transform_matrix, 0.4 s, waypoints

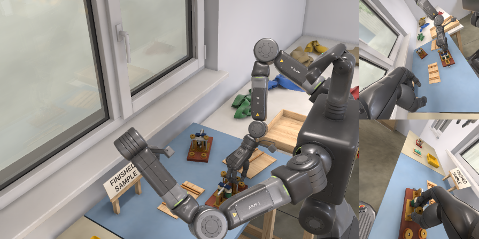R 295 18 96, -1 1 -100, 46 89 1, 14, tips 21 32 124, 23 60 124, 6 63 126, -10 43 56, -22 42 51. L 449 379 344, 0 -1 -100, -26 97 -1, 17, tips 15 -24 124, 15 -69 126, 7 -43 74, -10 -40 66, -21 -40 59. Base. Camera -118 1156 1167, 43 -72 -54, -87 -49 -4
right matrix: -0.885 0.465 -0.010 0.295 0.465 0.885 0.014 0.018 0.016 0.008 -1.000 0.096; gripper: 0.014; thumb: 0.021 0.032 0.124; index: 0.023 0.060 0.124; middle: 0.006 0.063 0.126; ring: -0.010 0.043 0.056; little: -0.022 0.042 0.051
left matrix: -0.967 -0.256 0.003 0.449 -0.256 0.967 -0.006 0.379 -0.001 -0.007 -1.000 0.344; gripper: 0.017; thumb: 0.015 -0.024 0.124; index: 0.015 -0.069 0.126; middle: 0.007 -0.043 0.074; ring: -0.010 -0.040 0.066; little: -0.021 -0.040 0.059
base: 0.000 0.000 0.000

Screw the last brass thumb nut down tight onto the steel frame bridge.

right matrix: -0.174 0.985 0.001 0.299 0.985 0.174 0.002 0.013 0.002 0.001 -1.000 0.096; gripper: 0.015; thumb: 0.015 0.031 0.124; index: 0.023 0.062 0.125; middle: 0.006 0.063 0.125; ring: -0.010 0.041 0.066; little: -0.021 0.040 0.059
left matrix: -0.966 -0.257 0.003 0.449 -0.257 0.966 -0.006 0.380 -0.001 -0.007 -1.000 0.344; index: 0.015 -0.068 0.126; middle: 0.006 -0.043 0.073; ring: -0.010 -0.040 0.065
base: 0.000 0.000 0.001
